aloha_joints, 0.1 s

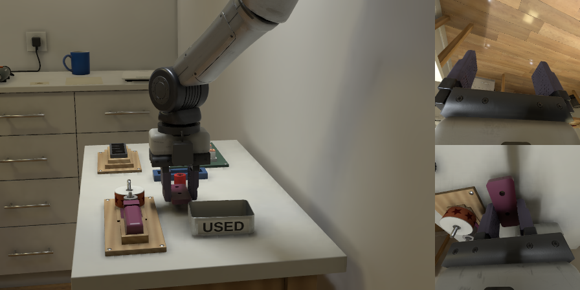R joints 21 69 -64 91 64 -52 -147, 345 -493 29, 0 0 -100, -14 -99 0, 31. L joints 36 -3 -51 92 28 -115 59, 444 -68 212, 0 0 -100, 0 100 0, 94. Torso joints 583. Camera -576 -236 344, 92 -32 -24, -33 -94 1
[0.627, -0.060, -0.895, 1.600, 0.493, -2.013, 1.034, 1.00, 0.362, 1.199, -1.110, 1.582, 1.116, -0.903, -2.562, 0.33, 0.583]

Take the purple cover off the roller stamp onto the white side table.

[0.627, -0.060, -0.895, 1.600, 0.493, -2.013, 1.034, 1.00, 0.357, 1.174, -1.115, 1.547, 1.105, -0.888, -2.570, 0.23, 0.583]
